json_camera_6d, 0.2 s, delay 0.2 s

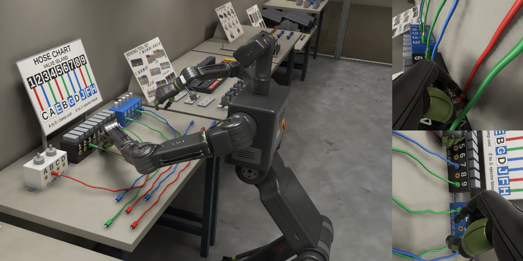R -160 -106 2127, -25 57 78, -91 14 -39, 13, tips 15 27 124, 15 67 125, 7 43 74, -10 41 66, -21 39 59. L -406 79 1987, -66 53 54, -42 34 -84, 1, tips 15 -35 124, 16 -58 126, 7 -43 70, -10 -40 62, -21 -40 55. Base. Camera 1804, 5 -90 -43
{"right": {"position": [-0.160, -0.106, 2.127], "rotation": [0.326, 0.812, -0.485, -0.913, 0.136, -0.386], "gripper": 0.013, "thumb": [0.015, 0.027, 0.124], "index": [0.015, 0.067, 0.125], "middle": [0.007, 0.043, 0.074], "ring": [-0.010, 0.041, 0.066], "little": [-0.021, 0.039, 0.059]}, "left": {"position": [-0.406, 0.079, 1.987], "rotation": [0.627, 0.779, 0.002, -0.417, 0.338, -0.843], "gripper": 0.001, "thumb": [0.015, -0.035, 0.124], "index": [0.016, -0.058, 0.126], "middle": [0.007, -0.043, 0.070], "ring": [-0.010, -0.040, 0.062], "little": [-0.021, -0.040, 0.055]}, "base": [0.000, 0.000, 0.000]}

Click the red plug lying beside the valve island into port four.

{"right": {"position": [-0.165, -0.105, 2.126], "rotation": [0.350, 0.807, -0.476, -0.900, 0.148, -0.410], "gripper": 0.013, "thumb": [0.015, 0.028, 0.124], "index": [0.015, 0.067, 0.125], "middle": [0.006, 0.043, 0.074], "ring": [-0.010, 0.040, 0.065], "little": [-0.021, 0.039, 0.059]}, "left": {"position": [-0.404, 0.077, 1.985], "rotation": [0.628, 0.778, 0.000, -0.417, 0.336, -0.844], "gripper": 0.000, "thumb": [0.017, -0.057, 0.116], "index": [0.020, -0.036, 0.117], "middle": [0.007, -0.043, 0.066], "ring": [-0.010, -0.041, 0.058], "little": [-0.021, -0.040, 0.053]}, "base": [0.000, 0.000, 0.000]}
